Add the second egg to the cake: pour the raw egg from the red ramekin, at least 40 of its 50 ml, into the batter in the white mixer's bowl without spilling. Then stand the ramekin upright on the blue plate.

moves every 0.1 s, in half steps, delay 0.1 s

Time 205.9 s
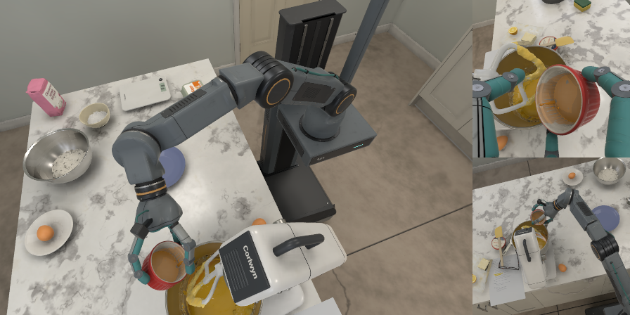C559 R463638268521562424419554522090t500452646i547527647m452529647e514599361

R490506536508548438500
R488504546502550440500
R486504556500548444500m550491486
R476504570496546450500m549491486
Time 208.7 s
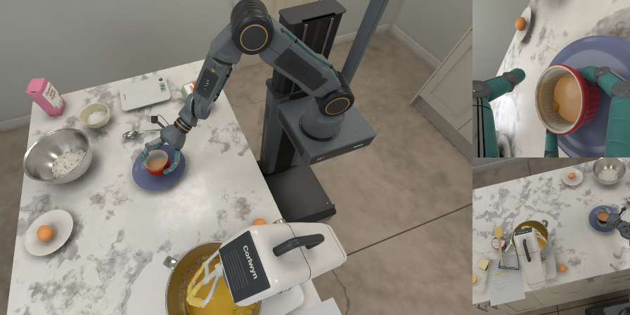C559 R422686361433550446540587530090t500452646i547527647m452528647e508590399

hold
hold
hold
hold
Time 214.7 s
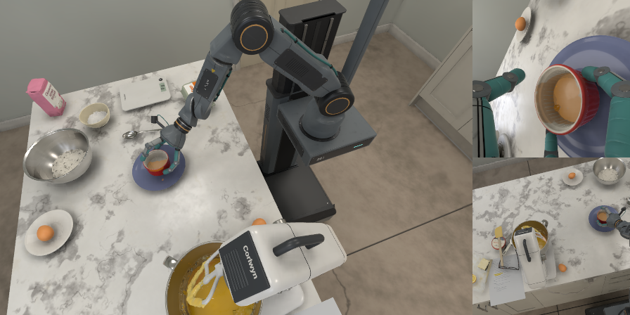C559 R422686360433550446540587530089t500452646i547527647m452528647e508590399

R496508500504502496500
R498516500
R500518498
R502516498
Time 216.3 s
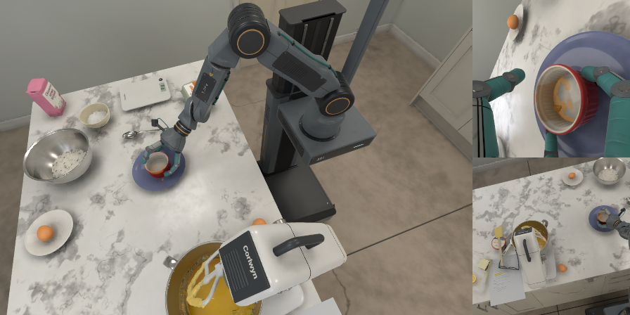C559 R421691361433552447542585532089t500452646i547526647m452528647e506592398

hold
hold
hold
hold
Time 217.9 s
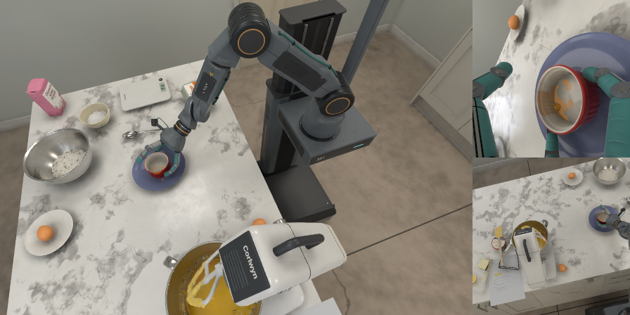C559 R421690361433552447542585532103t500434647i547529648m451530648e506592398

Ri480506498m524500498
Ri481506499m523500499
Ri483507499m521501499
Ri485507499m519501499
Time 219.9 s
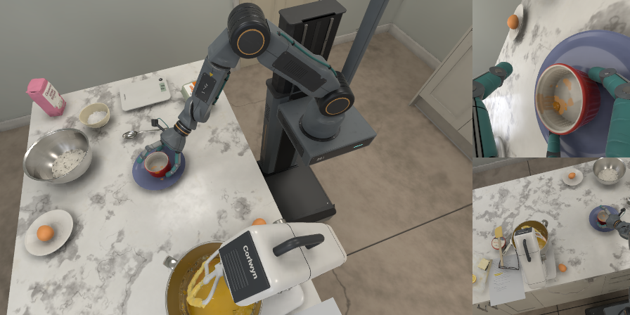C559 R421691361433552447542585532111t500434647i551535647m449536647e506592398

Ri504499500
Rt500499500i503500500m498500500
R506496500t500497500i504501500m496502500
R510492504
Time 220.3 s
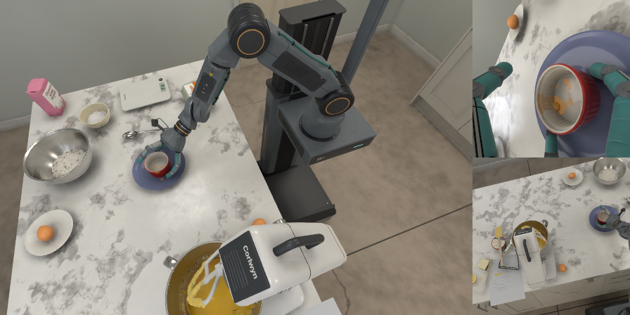C559 R421691361433552447542585532114t500434647i556533647m444533647e506592398

R518484510
R524476518
R532462526
R538452532500498500500
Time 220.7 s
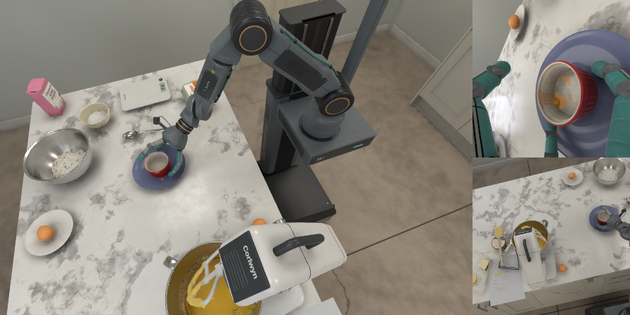C559 R423689362433552447542585532121t500432647i559534647m441535647e508589399

R542440532
R542434530
R540432528
R536432526
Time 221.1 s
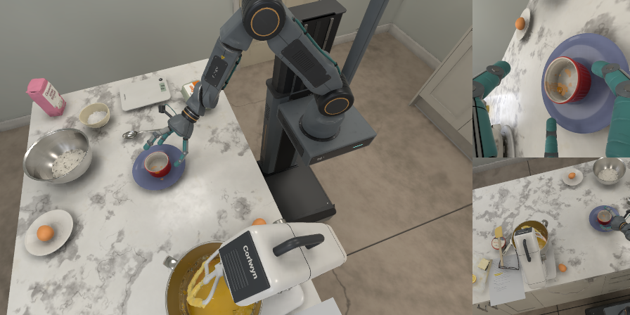C559 R430679368433552447542585532121t500432647i559534647m440535647e516581403

R528442520
R518456514
R510476506
hold
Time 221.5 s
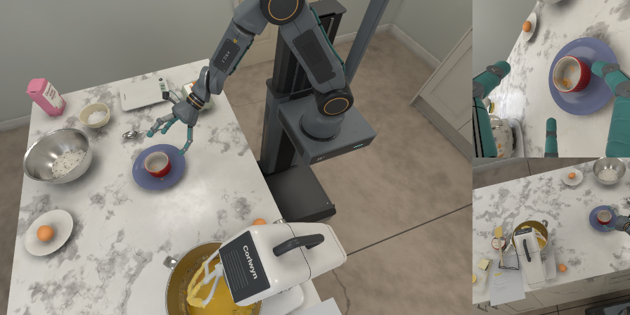C559 R435669372433552447542585532121t500432647i559534647m440535647e526574406

hold
R502498498
hold
hold
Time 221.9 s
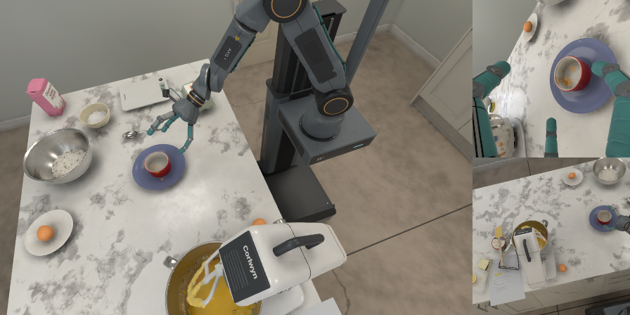C559 R436668372434552447542585532121t500432647i559534647m440535647e527573406

hold
hold
hold
hold
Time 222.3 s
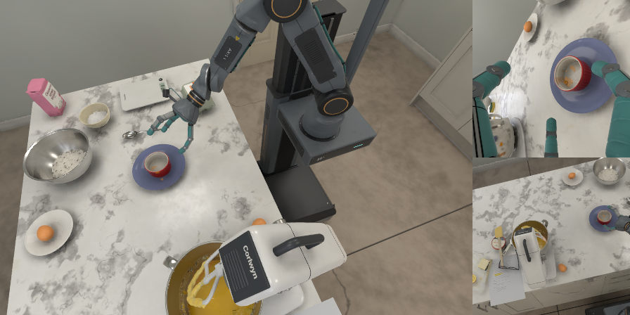C559 R436668372434552447542585532121t500432647i559534647m440535647e527573406

hold
hold
hold
hold
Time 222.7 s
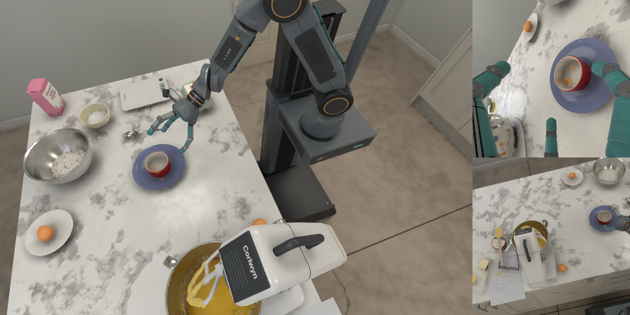C559 R436668372434552447542585532121t500432647i559534647m440535647e527573406

hold
hold
hold
hold
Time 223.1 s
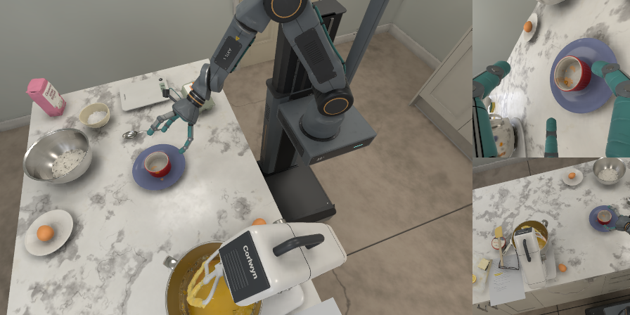C559 R436668372434552447542585532121t500432647i559534647m440535647e527573406

hold
hold
hold
hold
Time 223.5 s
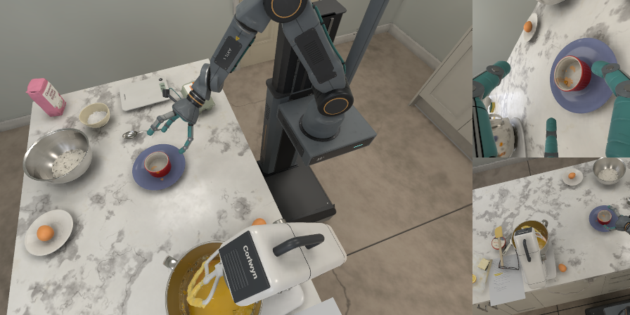C559 R436668372434552447542585532121t500432647i559534647m440535647e527573406

done
